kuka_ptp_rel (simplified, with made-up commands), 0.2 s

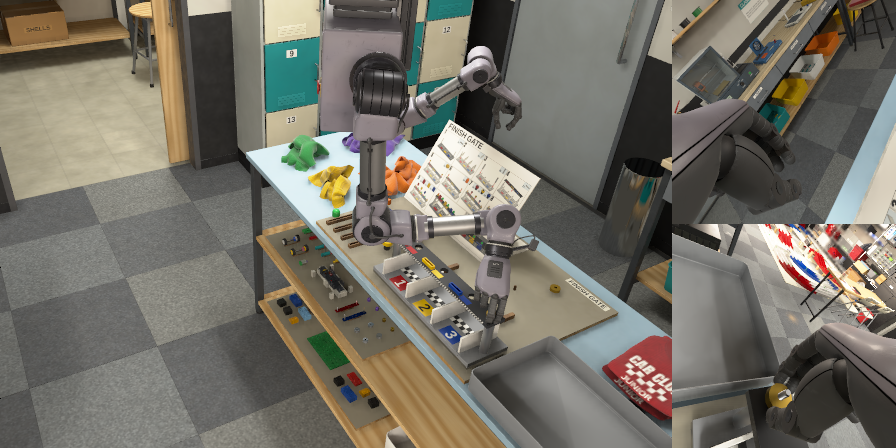R joints -4 -4 102 -42 -104 93, 343 -356 161, -1 0 -100, -21 -98 0, 23, tips 14 27 124, 22 66 125, 5 65 125, -12 43 56, -28 40 51. L joints 9 18 125 16 -96 10, 479 329 325, 0 0 -100, -100 0 0, 17, tips 15 -31 124, 22 -62 126, 5 -63 125, -11 -40 66, -27 -38 59. Torso joints 783. Base. Camera -69 -1525 1203, 2 82 -57, 100 1 4

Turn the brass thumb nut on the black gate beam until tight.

R: PTP_REL {A1 -6.01, A2 -0.01, A3 6.02, A4 1.02, A5 12.15, A6 -16.15}
R: GRIP(23.6)
R: SET_index({index_x 0.0, index_y 2.1, index_z 0.0})
R: SET_middle({middle_x 0.0, middle_y 2.1, middle_z 0.0})
L: PTP_REL {A1 -0.03, A2 0.05, A3 0.03, A4 0.04, A5 0.00, A6 0.03}
L: GRIP(17.1)
